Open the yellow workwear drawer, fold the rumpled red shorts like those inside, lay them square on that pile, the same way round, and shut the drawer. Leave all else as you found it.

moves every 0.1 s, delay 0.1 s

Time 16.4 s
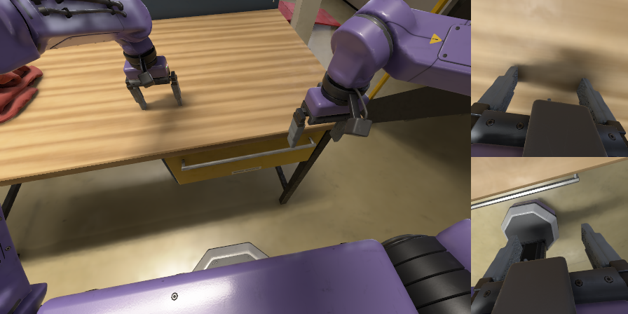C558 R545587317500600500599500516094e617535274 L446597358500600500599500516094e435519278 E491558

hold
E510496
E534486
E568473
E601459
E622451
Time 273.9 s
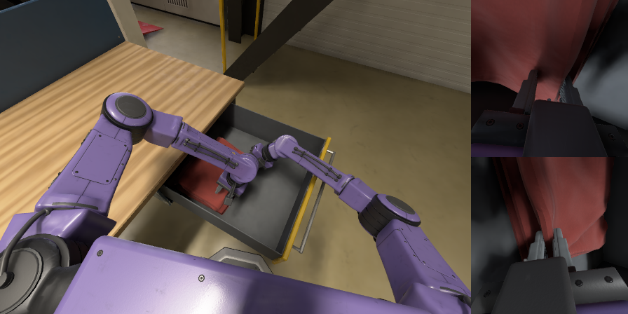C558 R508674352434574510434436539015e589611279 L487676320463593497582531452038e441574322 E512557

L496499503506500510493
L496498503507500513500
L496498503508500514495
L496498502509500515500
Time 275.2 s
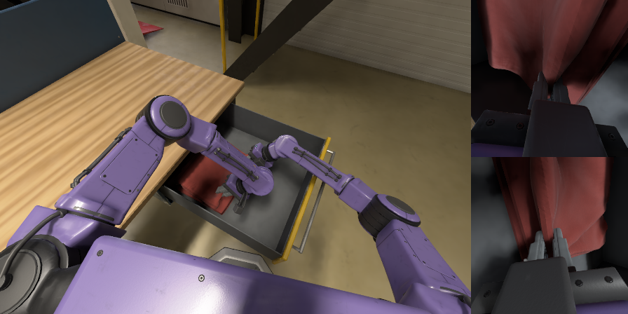C558 R508673352434574510434436539015e588611279 L484674321435575513566564461011e462573319 E512557

hold
L499500500500500500496
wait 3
R498497501500500500492 L500496500
R497494502 L500491499
R496490502500500500495 L501487499
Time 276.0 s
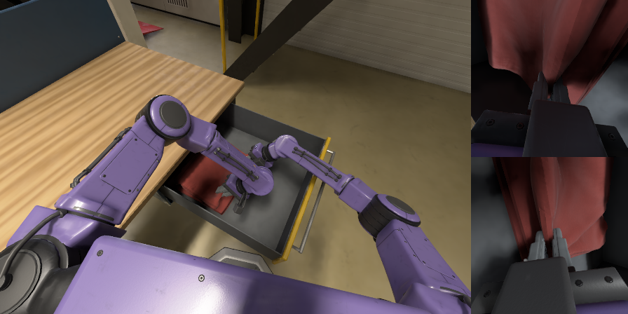C558 R508673352434574510434436539013e588611279 L484674321435575513566564461011e462572319 E512557

R498487501500500499500 L501485499
R498483501499500499494 L501483499499500499500e495487501
R499479501 L501479499e491486502
R499475501499500498500 L502474498499500498497
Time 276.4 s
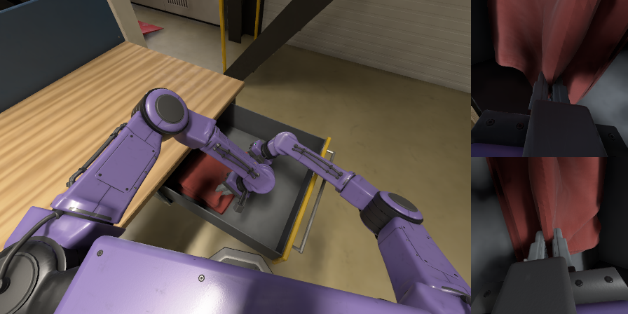C558 R507669353434575510433436539014e589609280 L484669321435575513566564461010e461568319 E512557

R499468501499500498500 L503469498499499498497
R501463499499500497500 L506463496499499498497
R502457498498500497500e510480506 L507458495498500498497e491469497
R505452497498500497500e512478505 L510452494498500497497e490467495
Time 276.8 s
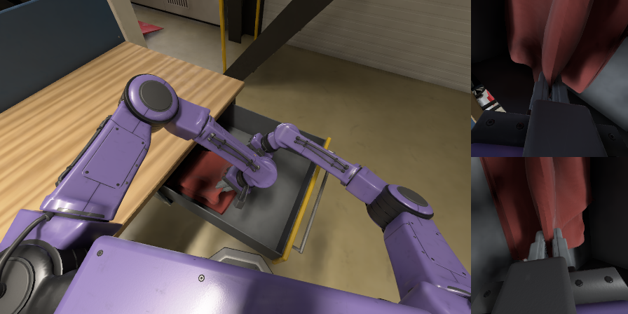C558 R506661353436576509432438540014e592603282 L485661321437577512568562460009e458560319 E512557

R507447496498500497500e512476505 L511448493498500497497e489466493
R510443494498500497500e515471504 L513444492498500497497e491463490
R513441492497500496500e515468503 L515442491498500497497e492463488
R517441490497499496500e516468501 L517441489497500497497e495463486
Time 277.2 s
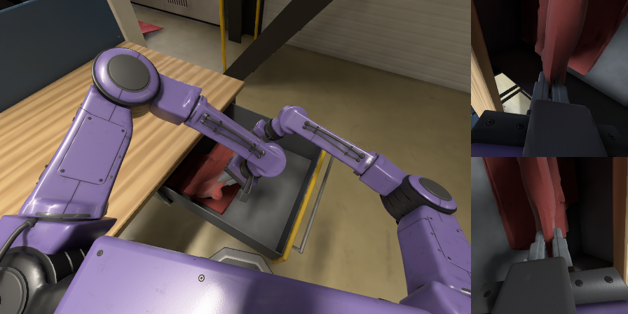C558 R509641352439579508430442541014e596594283 L489641318441580511570558459009e454548317 E512557

R520443488497499496500e517468498 L520443488497499497497e498465484
R523447487498500496500e519470495 L523448486497500497500e503469483
R526452485498500496500e519473492 L526453485498500497497e508474483
R528459483498500497500 L528459483498500497500e512479484
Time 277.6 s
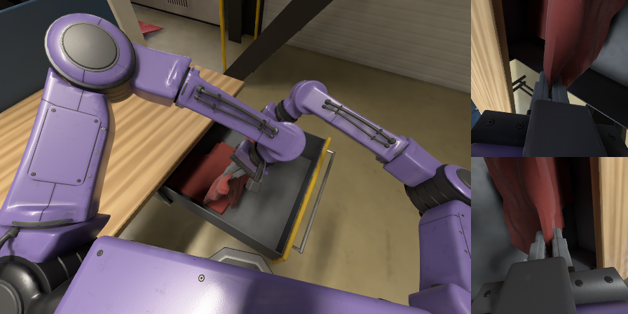C558 R515621348443582505427447543014e603583283 L496621314444583508573553457009e453535312 E512557

R529465483497499497500 L528465482e515483485
R528472483 L527473483498499498500e517487486
R526478485498500498500 L526479484499500498500e517491488
R523484487499500498500 L523484487499500498500
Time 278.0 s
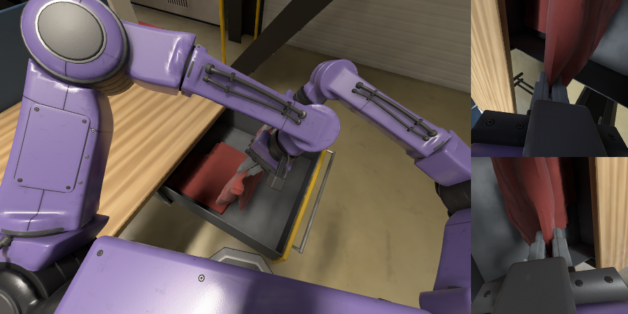C558 R525608342446584503425451544014e609576279 L506608308447585506575550456009e458529307 E512557

R520487489499500498500 L519487488499500498497
R516490491 L515490491
R513492492499500499500 L512492492
R510494494 L509494494
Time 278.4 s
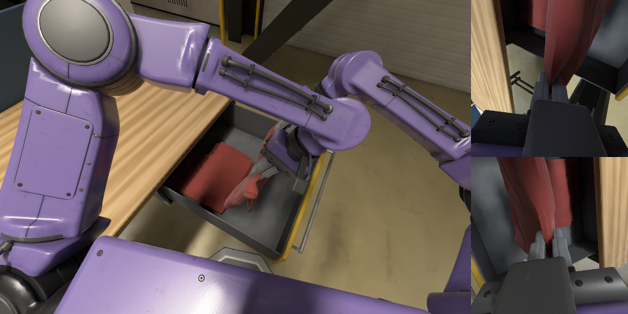C558 R532603338448585502424453545014e614573274 L513603304449586505576547455009e462526303 E512557

R507495495499500499500 L507495495500500499500
R504497498
hold
hold
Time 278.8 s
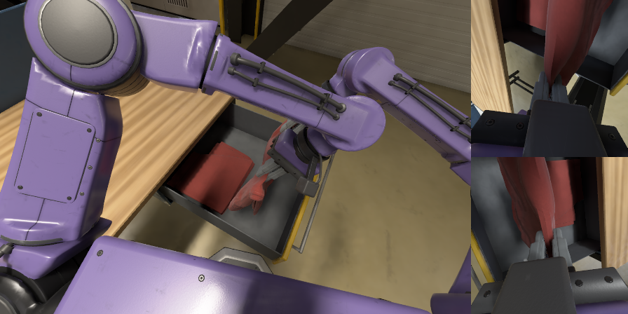C558 R535601336449586501424454545014e616571272 L516601302450586505576547455009e464526302 E512557

hold
hold
hold
hold
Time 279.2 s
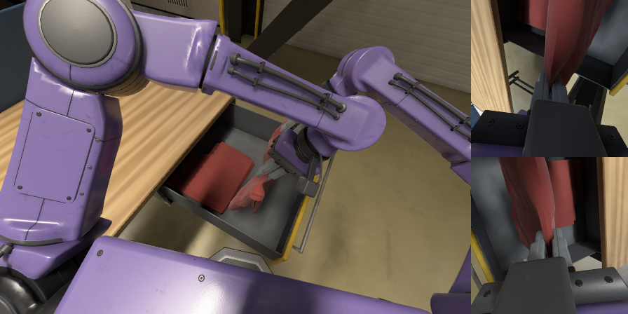C558 R535601336449586501423454545014e616571272 L516601302450587505576546455009e464526301 E512557

hold
hold
hold
hold
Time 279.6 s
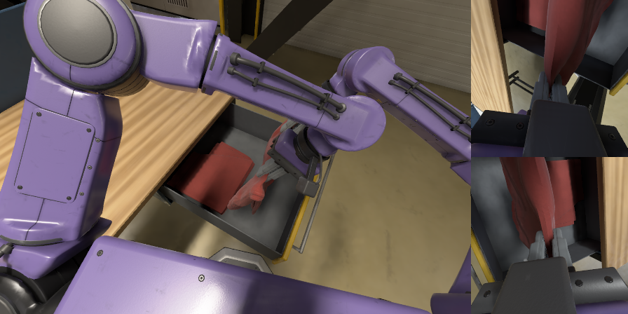C558 R535601336449586501423454545014e616571272 L516601302450587505576546455009e464526301 E512557

hold
hold
hold
hold
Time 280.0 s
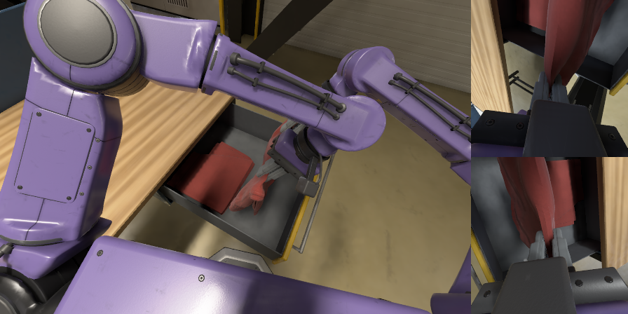C558 R535601336449586501423454545014e616571272 L516601302450587505576546455009e464526301 E512557

hold
hold
hold
hold
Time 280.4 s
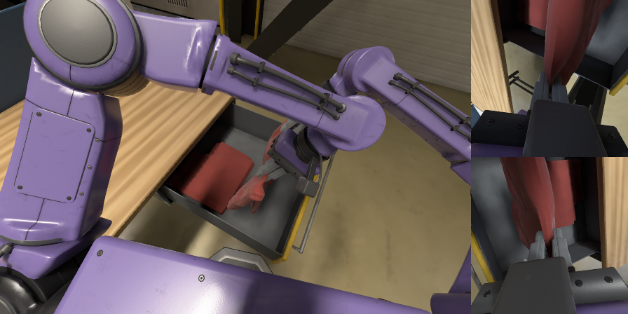C558 R535601336449586501423454545014e616571272 L516601302450587505576546455009e464526301 E512557

hold
hold
hold
hold
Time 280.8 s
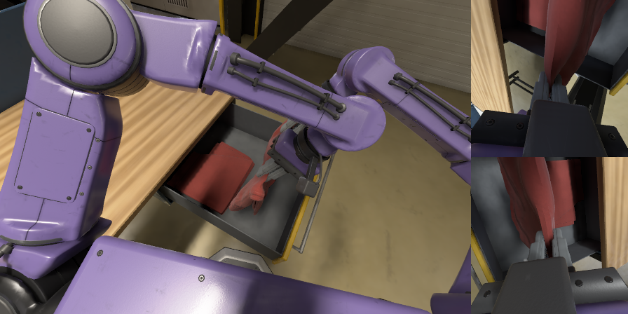C558 R535601336449586501423454545014e616571272 L516601302450587505576546455009e464526301 E512557

hold
hold
hold
hold
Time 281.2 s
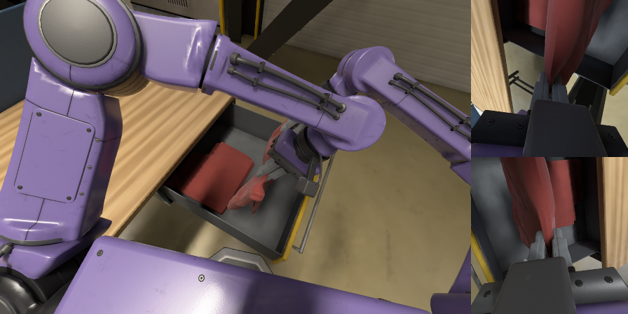C558 R535601336449586501423454545014e616571272 L516601302450587505576546455009e464526301 E512557

hold
hold
hold
hold
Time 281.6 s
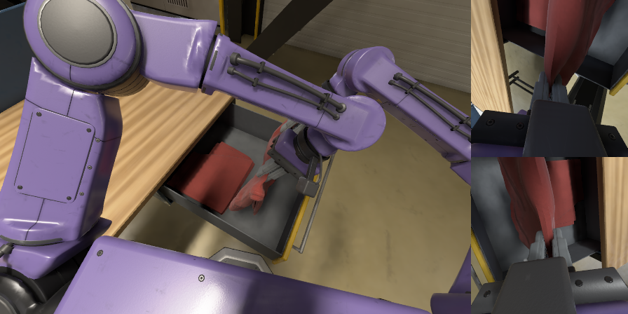C558 R535601336449586501423454545014e616571272 L516601302450587505576546455009e464526301 E512557

hold
hold
hold
hold
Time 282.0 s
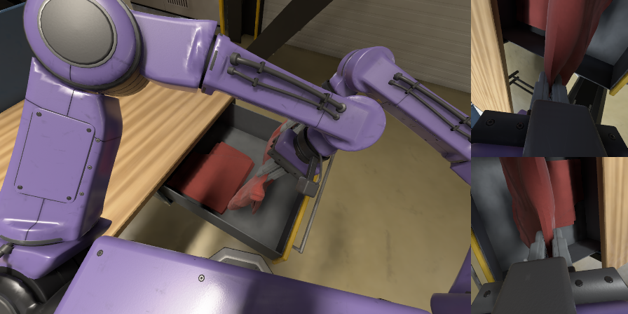C558 R535601336449586501423454545014e616571272 L516601302450587505576546455009e464526301 E512557

hold
hold
hold
hold
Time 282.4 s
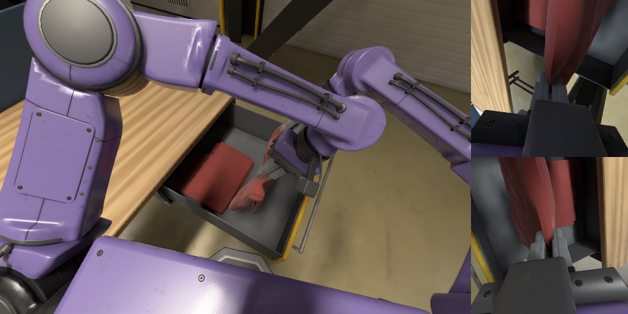C558 R535601336449586501423454545014e616571272 L516601302450587505576546455009e464526301 E512557

hold
hold
hold
hold
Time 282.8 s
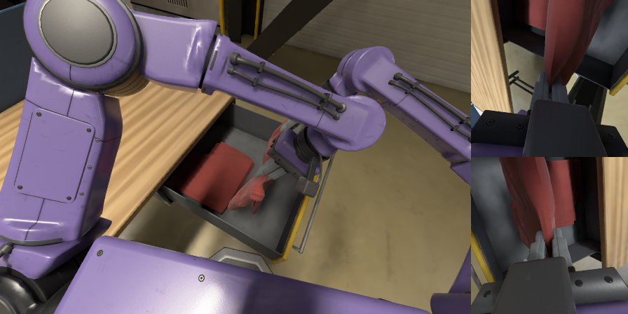C558 R535601336449586501423454545014e616571272 L516601302450587505576546455009e464526301 E512557

R448501532503500505500e465506533 L447501532503500506500e461497512
R395504562506500511500e427498560 L395504563506500511500e422498518
R364513579510500516500e404503567 L365513580509500516500e409503519
R370526575513501519500 L371526574510500519500e431512513
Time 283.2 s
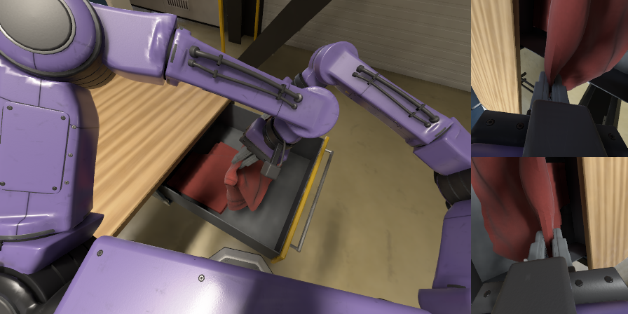C557 R513602349442581503427447543014e603572283 L494602316444582509573554458009e450525306 E511557

R409570552514502520500 L410570550512500521500e478540527
R453622529513502521500 L453621527512500521500e522578542
R503650502507502511500 L502648500506501512500e550603543
R541645479499502498500 L539642479499502498500e556606527
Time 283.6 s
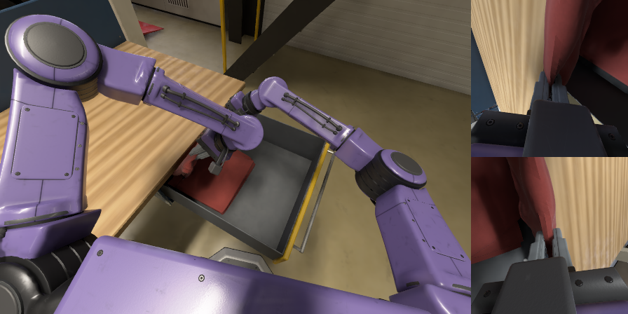C557 R485630366426565513441426534014e579586294 L466630333426565517558574466009e439538315 E512557

R558609465495501489500 L557609465495501489497e548585509
R558575462494500488500 L558576461495501487500e539564498
R541542473 L542543471496501491500e526538495
R522521487 L523521485e511521497
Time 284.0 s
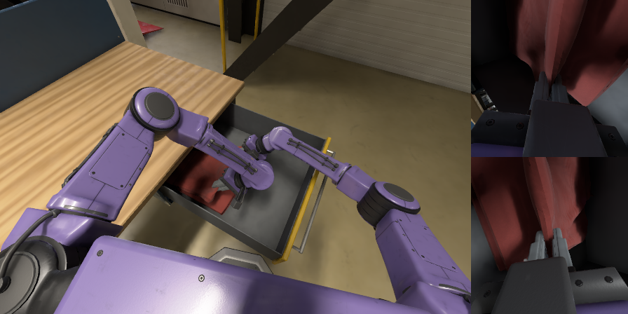C558 R500665357431571512437432537014e586605284 L481665323431571515563569463009e457569320 E512557

R507506497499500498500 L508507496499500497500e503506499
hold
hold
hold
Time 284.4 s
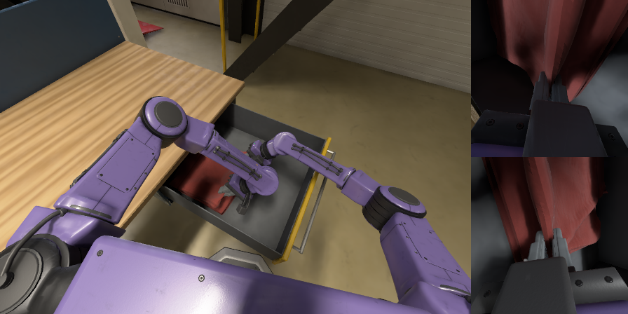C558 R506670353434574510434436539014e589606282 L487670320434574513566565461008e460574320 E512557

R500500500
hold
hold
hold
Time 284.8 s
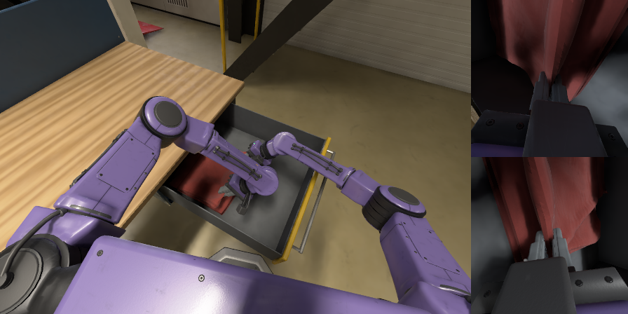C558 R506671353434574510434436539014e589606282 L487670320435574513566565461008e460574320 E512557

R503502498 L503502498
R506505497 L505505497
R509507495500500501500 L507507496500500501500
R509507495 L507508495501500502500
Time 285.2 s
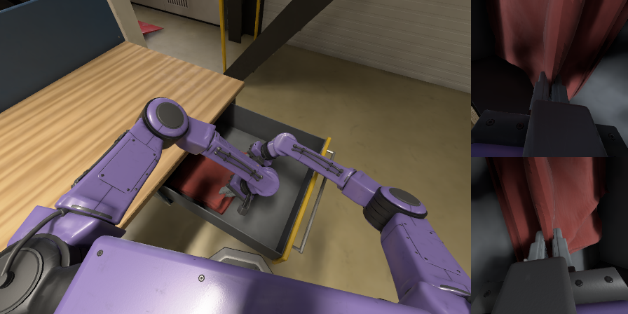C558 R507671353434574511434436539014e589606281 L487671319435574513566565461008e461575319 E512557

R509506495501500501500 L506507496502500503500
R507505496501500501500 L506506497503500504500
R506504497 L504504498
R504503498 L503503498501500502500
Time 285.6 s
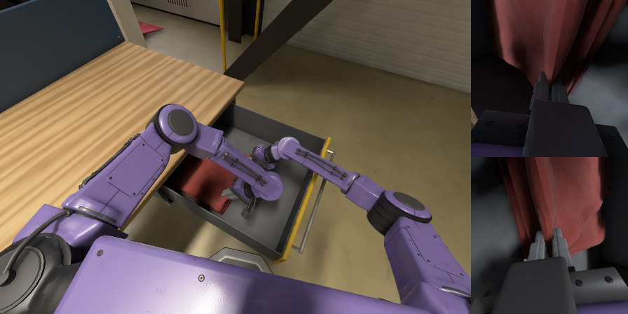C558 R510674351433573511435434538014e592607279 L490674318432571515563568463009e466577318 E512557

L501502498
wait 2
R501500500 L500500500
hold
R500500500500500500512 L500500500500500500512
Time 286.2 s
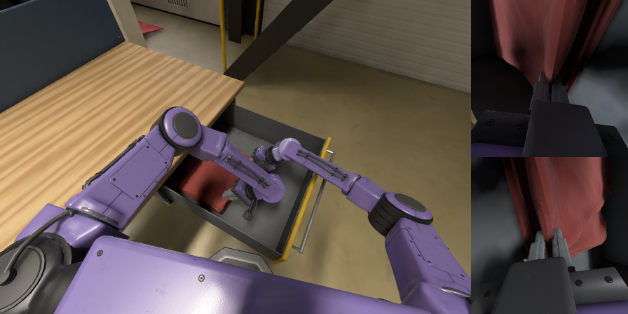C558 R510674351432573511435434538014e592608279 L490675317431570516562569463009e468578317 E512557

hold
R499499500500500500506 L499499500500500500511
R499498500 L498498501
R499498500500500500504 L497497502500500500504
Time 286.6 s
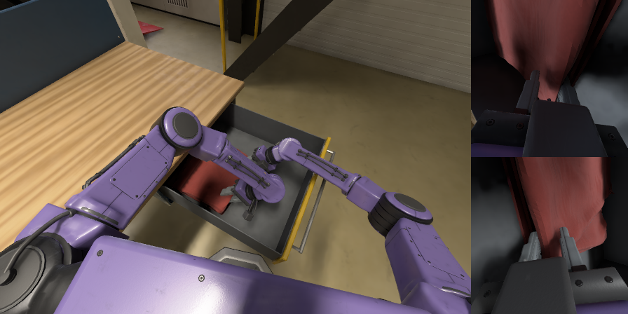C558 R510674351432573511435434538032e592608279 L490675317431570516562569463032e468578317 E512557

R499498500 L498496501
R500498500 L500496500
R504496497 L504496497
R509495494 L509495495e505499498
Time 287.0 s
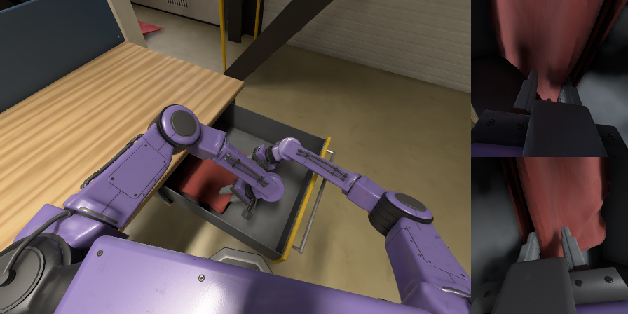C558 R510674351433573511435434538036e592607279 L490674318431570516562569463036e467577317 E512557

R514490491 L514490492500500499500e506497498
R517485490499500498500 L517484490499500498500
R517475491497500496500 L517475490498500496500
R515466491496499494500e513485501 L515467491496500494500e494475503
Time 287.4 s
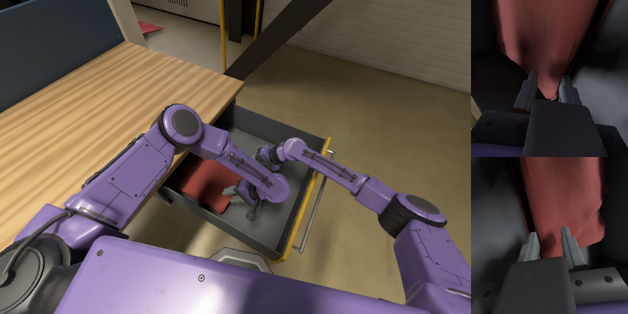C558 R514671348433573511435435538036e598605277 L494670316432571515563568463036e469576316 E512557

R511457494495499492500e514469506 L511457493495500492500e483469506
R507451495494500491500e510463510 L507451495494500491500e474465506
R503446498494500490500e506457515 L503447498494500491500e470462506
R500445499494500490500e499461515 L500446500494500491500e468463504
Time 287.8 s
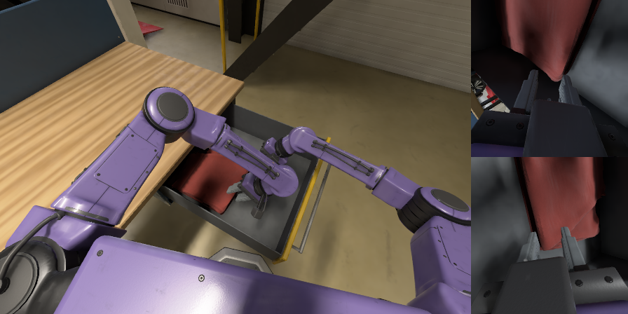C558 R519657346439579507429442541036e603596278 L498657313438578512569560459036e464566318 E512557

R499446500494499490500e495464515 L499447500495500491500e467466502
R499450501495500491500 L499451501495499492500e469471500
R499465500496500494500 L499465500496500494500
R500482500
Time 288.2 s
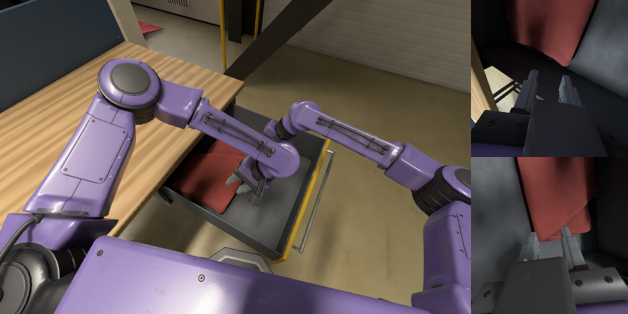C558 R519638345449586501423454545036e603583283 L498638313448585507575549456036e453553319 E512557

L500495500
hold
hold
R508494494500500500496 L496487501500502498500
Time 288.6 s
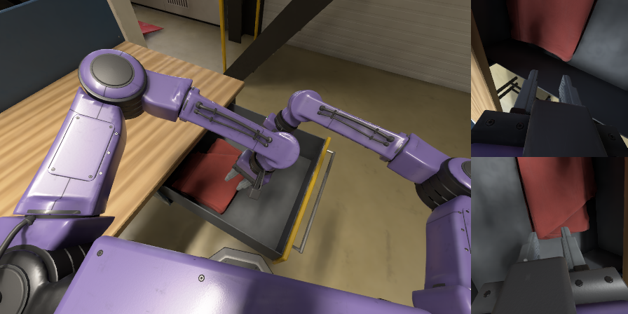C558 R519634345452587500422457546036e602579284 L498633313450587505576546455036e450551319 E512557

R517488488 L491475501501504496500
R527484482502500500500 L486464502501506495500e469478495
R529485479503501500500 L481463502502507495500e462481494
R531487477504501500500 L475464504501507495500
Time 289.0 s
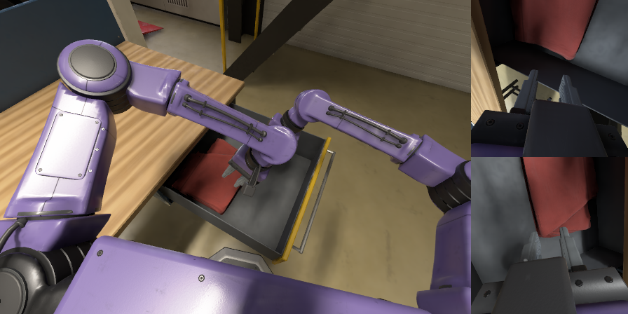C558 R524631342452587500422457546032e607578280 L496626313454588507576544452036e444546318 E512557

R532488476504502500500 L470466505501507495500
R534489474504502501500e531497463 L464468506501507495500
R535490472504502501500e530499459 L460470506501507495500
R537492470505502501500 L456473507501506496500
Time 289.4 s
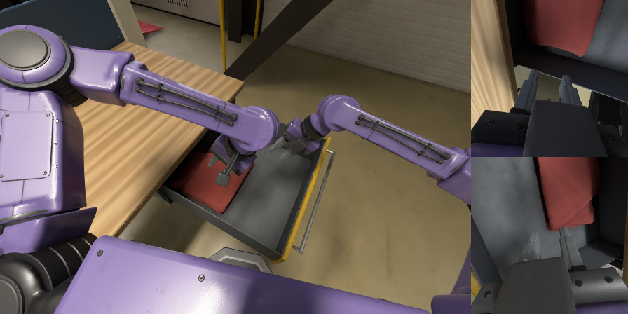C558 R535626334451587506424454545032e619575268 L486614315461591512574539446036e427540314 E512557

R537494469505502500500 L454476508501506496500e437506476
R537497469505502500500 L451479510501506496500e437513472
R537499468504502500500 L450482510501507495500e436521467
R537502468504502501500 L449485511501507495500e439525461
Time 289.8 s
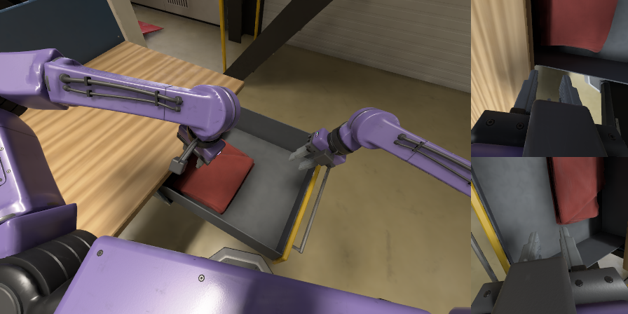C558 R548623323451586513425451544032e628574251 L470605318468593517572535440036e405542306 E512557

R537505468504502501500 L449487511501507495500e445531458
R536510468504502500500 L449489512501507496500
R533514469504502500500 L450491513501507496500
R529520472504501500500 L451494515501506496500
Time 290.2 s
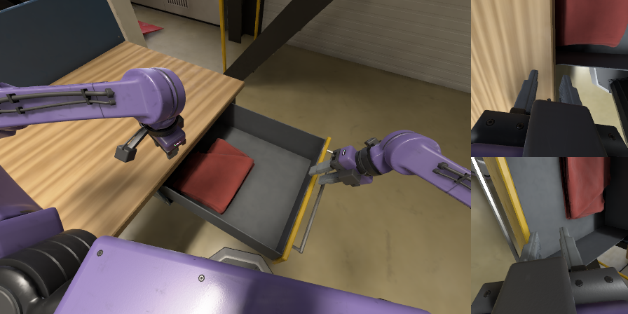C558 R561625312451585520427447543032e633573231 L453600322476595520569531435036e384552292 E512557

R525525476505501501500 L453496516502506495500
R518531482505502501500 L456497516502506495500
R511535488504502500500 L458499517501507495500
R503536494 L461500518501507496500
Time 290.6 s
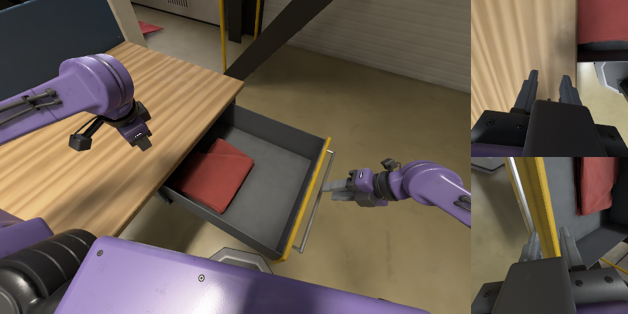C558 R570633303450583526428444542032e633572214 L436598327485596524565528430036e373565275 E512557

R498534499 L465502518501507496500
R497523501 L477502512
hold
L498500501
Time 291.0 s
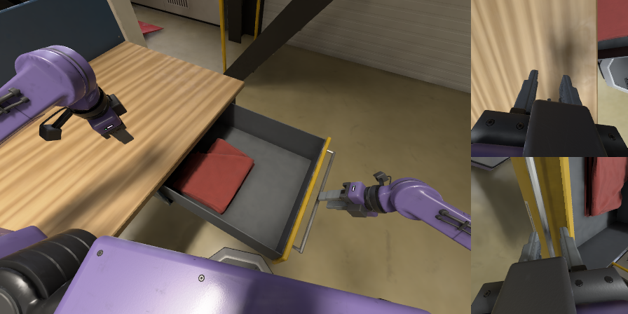C558 R570645302451583527428444541032e633573215 L424598333492596526561525425036e369572265 E512557

hold
hold
R496509502500500500494
R492517504
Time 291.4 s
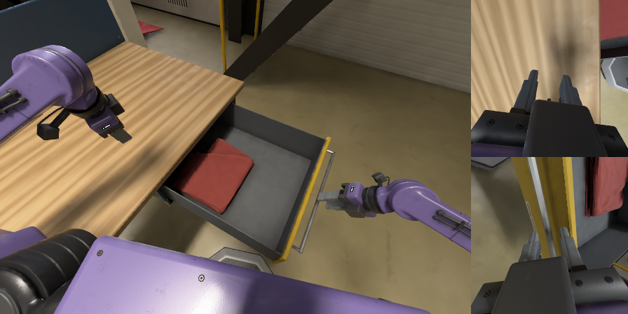C558 R570645302451583528428444541032e633573215 L423598333492596526561526425036e369573265 E512557

R489523505
R490521506
R493514504
hold
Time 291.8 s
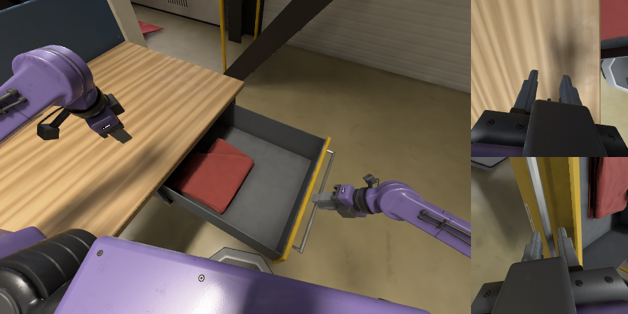C558 R567652303451583527428444541026e633575221 L423598333492596526561526425036e369573265 E512557

hold
R501500500501500500474
hold
hold
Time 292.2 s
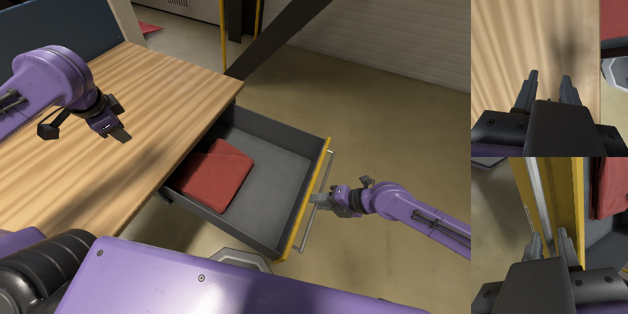C558 R566654304451583528428444541026e633576222 L423598333492596526561526425036e369573265 E512557

hold
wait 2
R495500503
R489500507
R482500511500501500500
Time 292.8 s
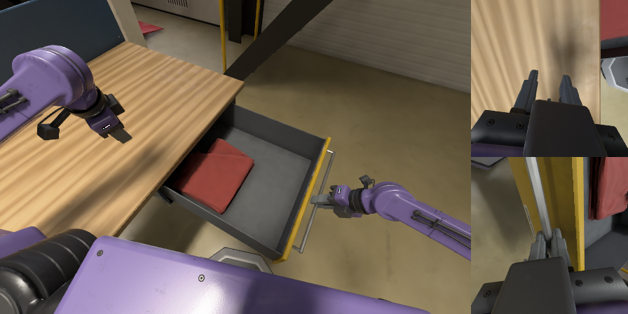C558 R566654304451582528428443541012e633576222 L423598333492596526561526425036e369573265 E512557

R476500514
R473500516
R470500517e496512529
R467500519e494514533
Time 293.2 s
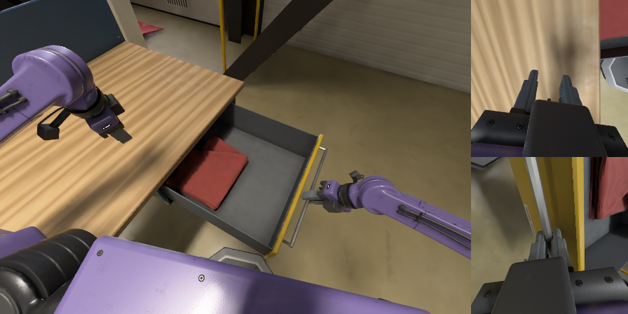C558 R559654308452583528428444541012e633578229 L423598333492596526561526425036e369573265 E512557

R463500521
R458500524
R454500527
R450500529
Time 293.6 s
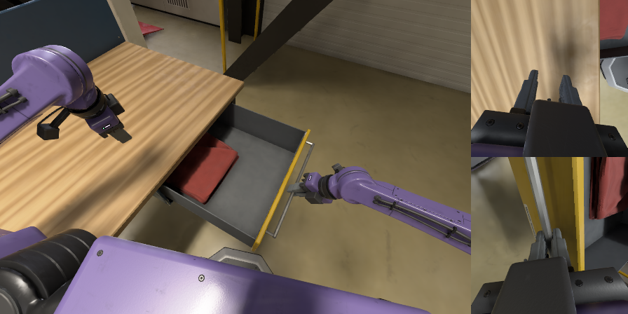C557 R547653315452583528428444541012e631582242 L423598333492596526561526425036e369573266 E512557

R447500531e474515553
R445501532e468516553
R443501534e464516551
R442501534e459512550
